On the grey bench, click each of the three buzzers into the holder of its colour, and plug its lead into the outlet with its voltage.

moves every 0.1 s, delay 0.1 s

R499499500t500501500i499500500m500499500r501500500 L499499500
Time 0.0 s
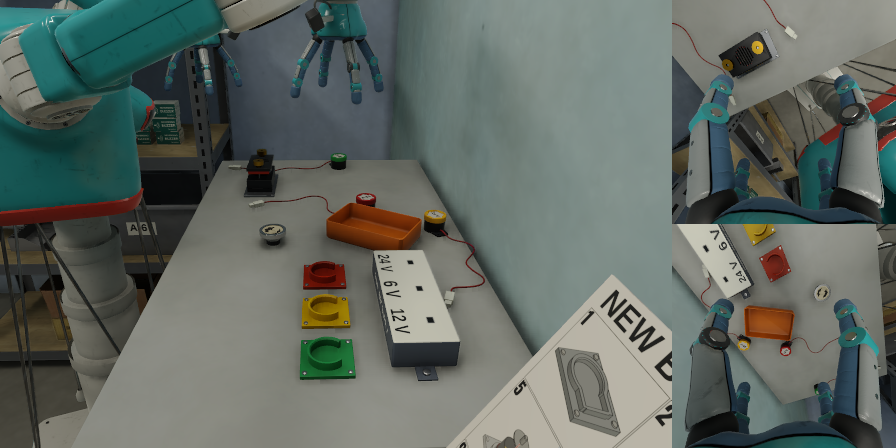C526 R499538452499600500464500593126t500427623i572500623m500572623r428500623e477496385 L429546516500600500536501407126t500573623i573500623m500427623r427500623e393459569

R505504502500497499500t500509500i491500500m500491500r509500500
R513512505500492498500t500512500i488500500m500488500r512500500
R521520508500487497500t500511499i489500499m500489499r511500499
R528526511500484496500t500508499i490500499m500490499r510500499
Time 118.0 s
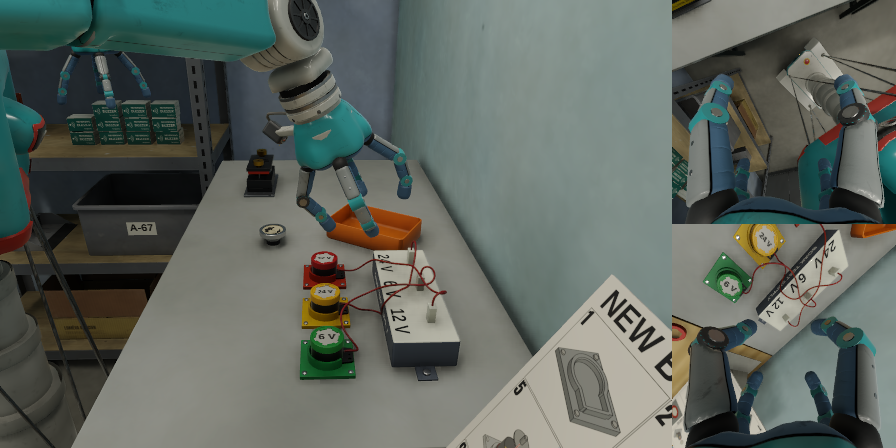C526 R506558380542590509590457503079t500454623i546500623m500546623r454500623e434498323 L390546485500600500549501413126t500573623i573500623m500427623r427500623e348459532

R497505506499500504500t500504500i496500500m500496500r504500500
R493513512498500508500t500505500i495500500m500495500r505500500
R490520519497500511500t500505500i495500500m500495500r505500500
R487525523497500514500t500505500i495500500m500495500r505500500
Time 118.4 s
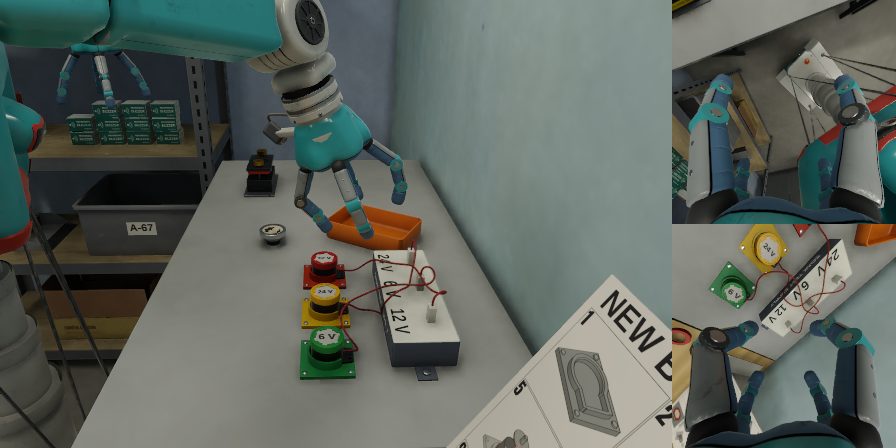C526 R504561382537593507593463504073t500457623i544500623m500543623r456500623e437498326 L390546485500600500549501413126t500573623i573500623m500427623r427500623e348459532

R486527525497499516500t500505500i495500500m500495500r505500500
R486528525497499516500t500505500i495500500m500495500r505500500
R487531524497500516500t500505500i495500500m500495500r505500500e523504534
R488534521497500514500t500505500i495500500m500495500r505500500
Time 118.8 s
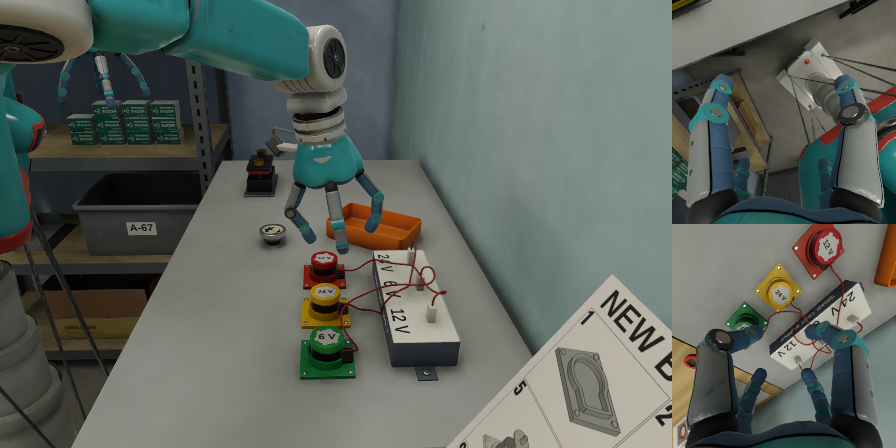C526 R499571391517598504598482506063t500462623i539500623m500539623r461500623e447498338 L390546485500600500549501413126t500573623i573500623m500427623r427500623e348459532

R492535514498500509500t500505500i495500500m500495500r505500500
R496533507499500504500t500505500i494500500m500495500r506500500
R498526502t500505500i494500500m500495500r506500500
R499518500t500505500i494500500m500495500r506500500
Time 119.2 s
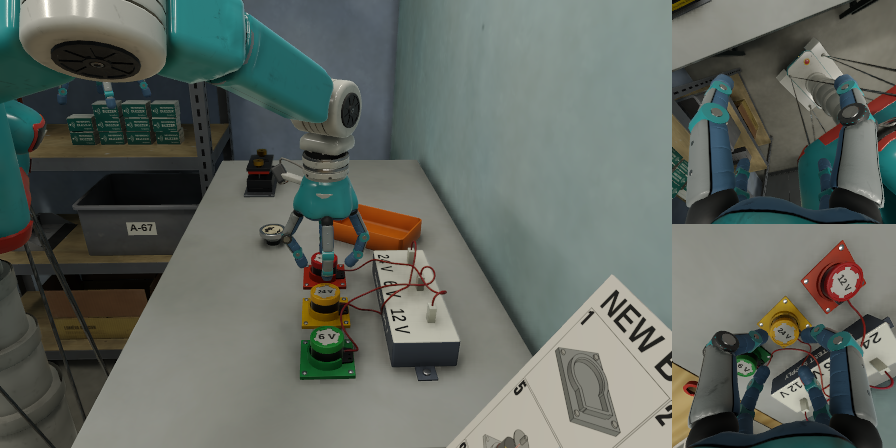C526 R494589399499600499600501506050t500469623i532500623m500532623r468500623e454503349 L390546485500600500549501413126t500573623i573500623m500427623r427500623e348459532

R500509500t500505500i494500500m500495500r506500500
Rt500505500i494500500m500495500r506500500
Rt500505500i494500500m500495500r506500500
R499498499t500505500i494500500m500495500r506500500
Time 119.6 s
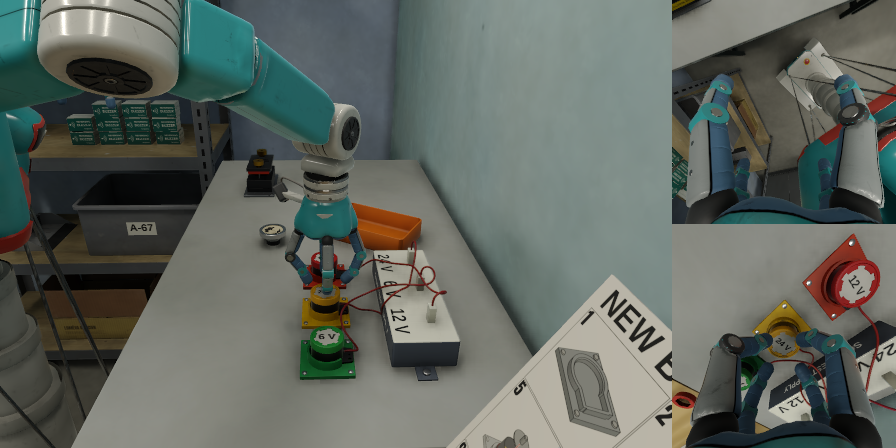C526 R494594400499600499600501506038t500475623i525500623m500527623r475500623e455505350 L390546485500600500549501413126t500573623i573500623m500427623r427500623e348459532

Rt500505500i494500500m500494500r506500500
Rt500505500i494500500m500494500r506500500
Rt500505500i494500500m500494500r506500500
Rt500505500i494500500m500494500r506500500
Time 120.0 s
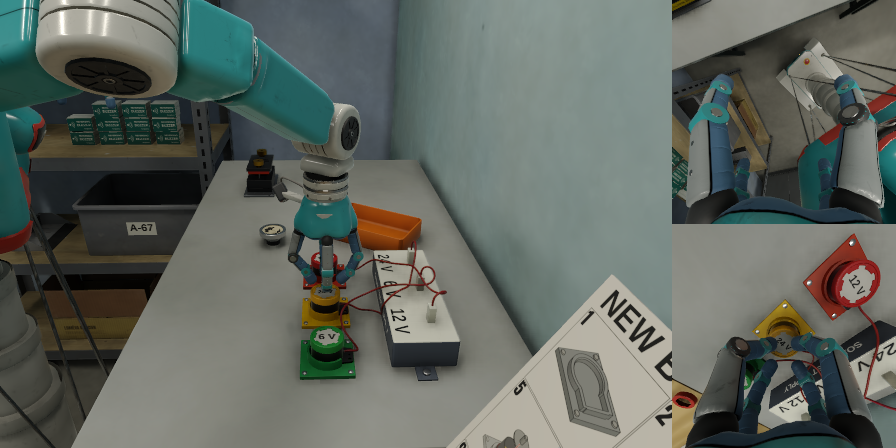C526 R494594399500600500600501506026t500482623i519500624m500520623r481500624e455505350 L390546485500600500549501413126t500573623i573500623m500427623r427500623e348459532

Rt500505500i494500500m500494500r506500500
Rt500505500i494500500m500494500r506500500
Rt500505500i493500499m500494499r507500499
Rt500505500i493500499m500494499r507500499
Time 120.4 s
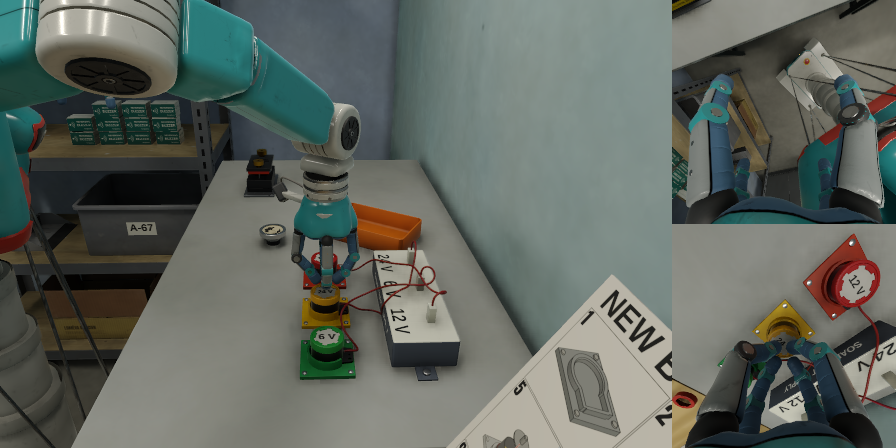C526 R494594399500600500600501506014t500487623i513500624m500515624r487500624e455505350 L390546485500600500549501413126t500573623i573500623m500427623r427500623e348459532

Rt500505500i494500500m500494500r506500500
R499501500t500505500i494500500m500495500r506500500
R499508500t500506499i495500499m500494499r505500499
R500513500500499500500t500504498i494500497m500495498r506500497
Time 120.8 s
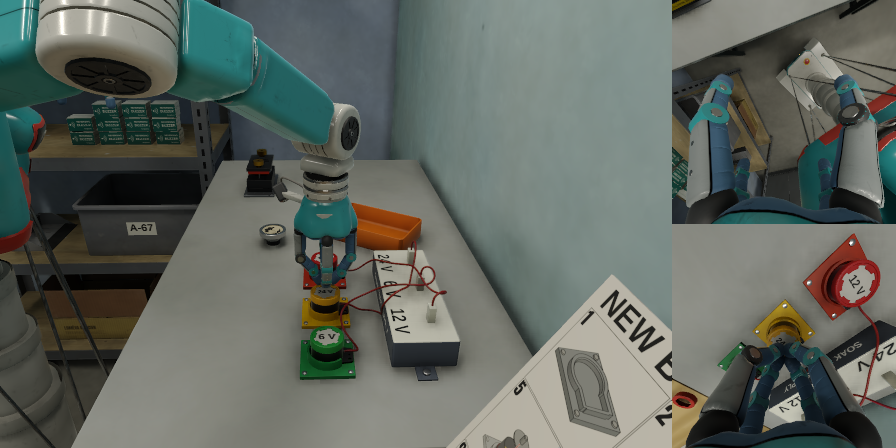C526 R494594399500600500600500506004t500492624i507500624m500509624r493500624e455505350 L390546485500600500549501413126t500573623i573500623m500427623r427500623e348459532

R500513500t500507496i490500495m500491496r510500495
R499510500t500508496i489500495m500490495r511500495
R499510499t500517490i477500484m500477485r524500484
Rt500524483i467500472m500468474r534500472
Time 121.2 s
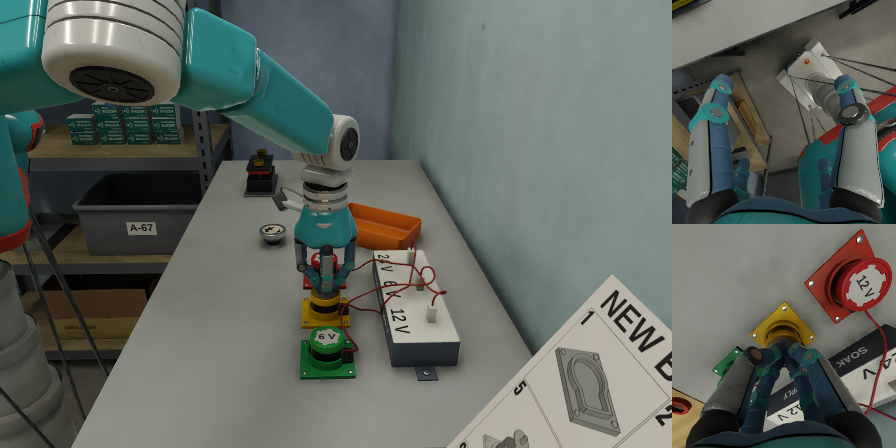C526 R494598400500600500600500507002t500493624i506500625m500508624r493500625e456507351 L390546485500600500549500413126t500573623i573500623m500427623r427500623e348459532

R499510499500500501500t500526480i465500468m500466470r536500468
Rr535500469
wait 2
R499498499t500523482i467500471m500469473r533500471
R499486499t500507492i485500486m500486487r516500486e497492498
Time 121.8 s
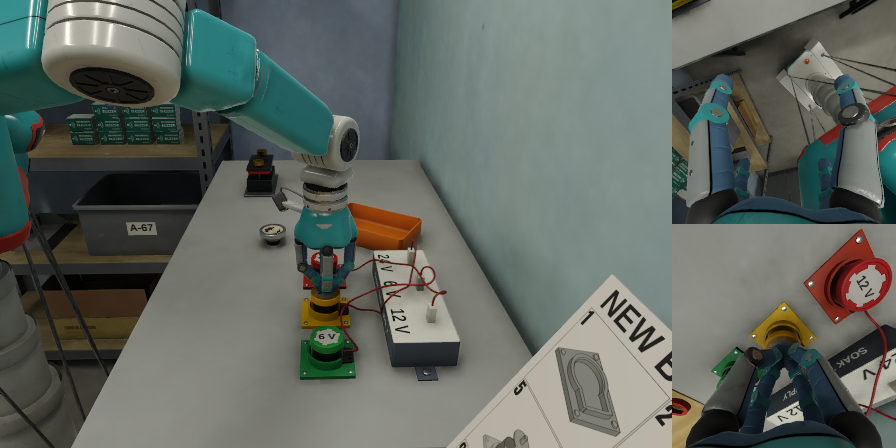C526 R494598400500600500600500507000t500494623i505500624m500506623r495500624e456507351 L390546485500600500549500413126t500573623i573500623m500427623r427500623e348459532

R499475500t500482500i515500499m500515499r485500499e495487496
R498471500t500471500i534500500m500532500r465500500e494488494
R499472499t500475502r468500502e494489494
R500474499t500481500i524500501m500523501r476500501e494490494
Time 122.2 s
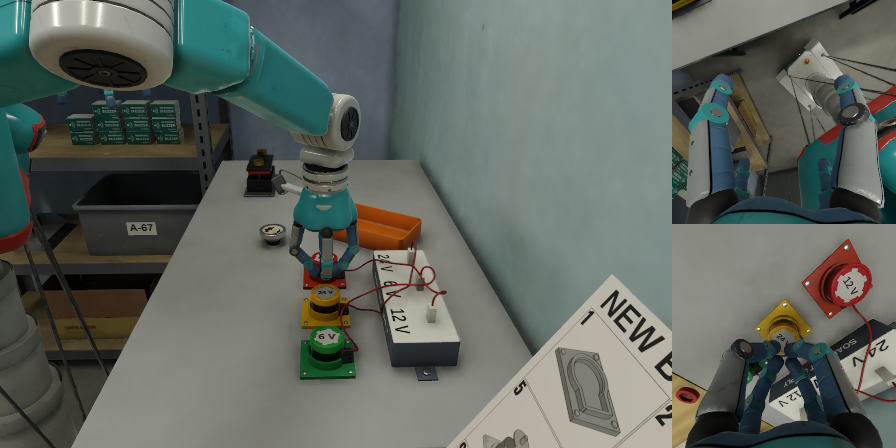C526 R494590400500600500600500507024t500479623i516500622m500517622r484500623e454503349 L390546485500600500549500413126t500573623i573500623m500427623r427500623e348459532

R500473500e495490496
R499472500e495490497
R498472499
R499472499
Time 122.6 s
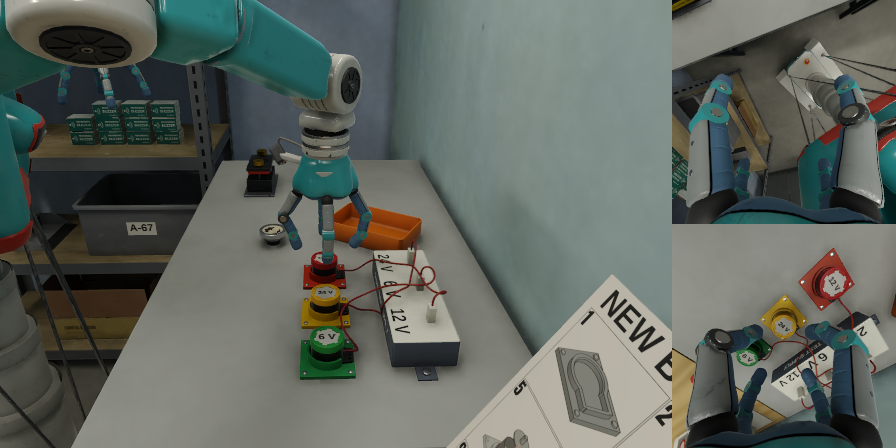C526 R494578400500600500600500507065t500461623i539500623m500539623r461500624e452499347 L390546485500600500549500413126t500573623i573500623m500427623r427500623e348459532

R500470500
R499469500
R499472500
R499478499
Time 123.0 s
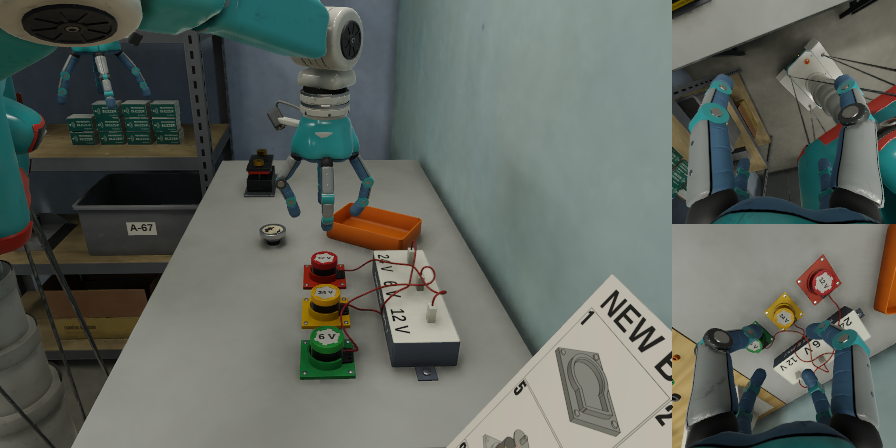C526 R494566400499600500600501507066t500461623i540500623m500540623r460500624e449495345 L390546485500600500549501413126t500573623i573500623m500427623r427500623e348459532

R499487499
hold
hold
hold
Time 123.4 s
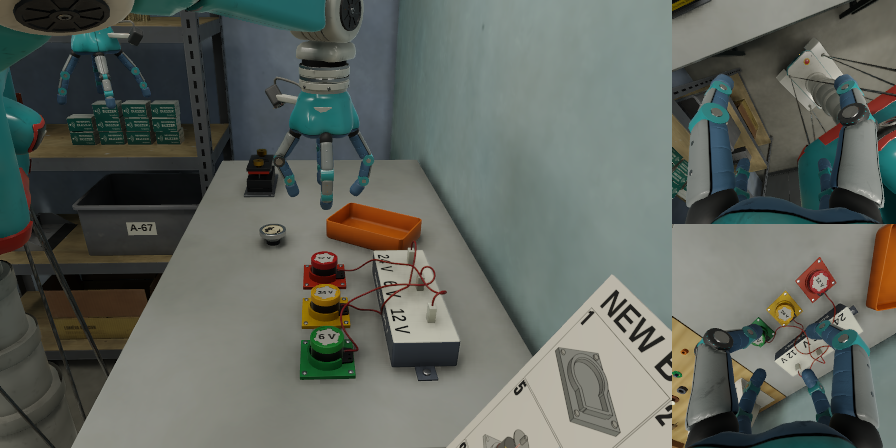C526 R494560399500600500600500507066t500461623i540500623m500540623r460500624e448494345 L390546485500600500549501413126t500573623i573500623m500427623r427500623e348459532

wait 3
R499500500
hold
R500499500
hold
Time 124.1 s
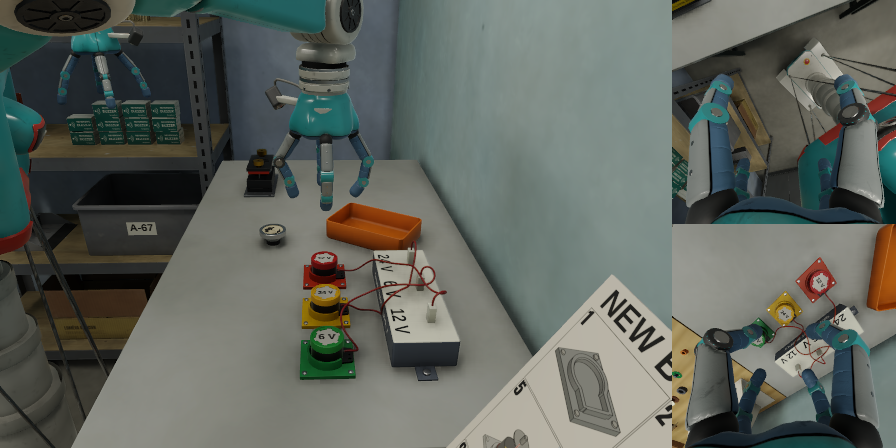C526 R494560399499600500600501507066t500461623i540500623m500540623r460500624e449494345 L390546485500600500549501413126t500573623i573500623m500427623r427500623e348459532

hold
hold
hold
hold
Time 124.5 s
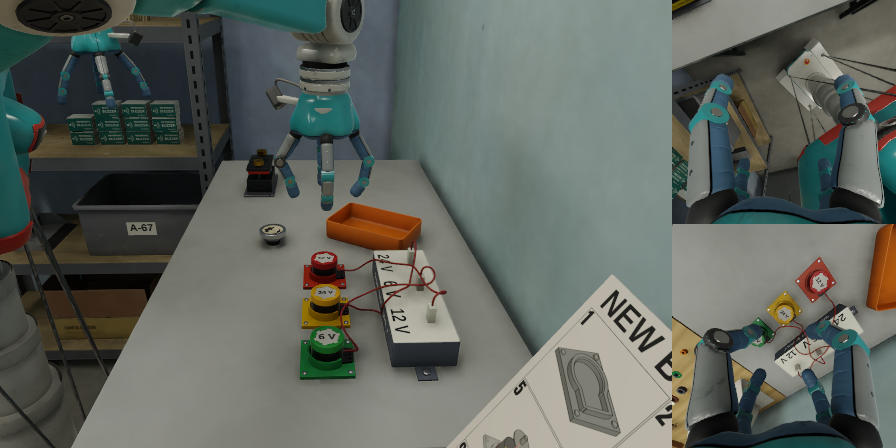C526 R494560399499600500600501507066t500461623i540500623m500540623r460500624e449494345 L390546485500600500549501413126t500573623i573500623m500427623r427500623e348459532

hold
hold
hold
hold
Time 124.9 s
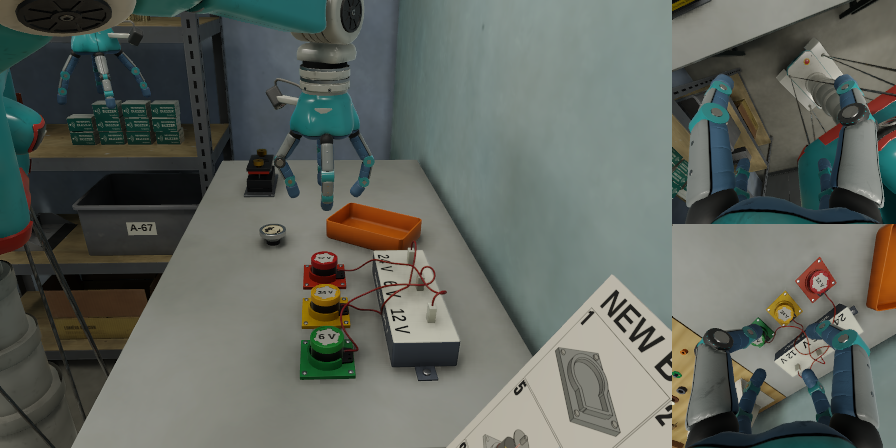C526 R494560399499600500600501507066t500461623i540500623m500540623r460500624e449494345 L390546485500600500549501413126t500573623i573500623m500427623r427500623e348459532

done
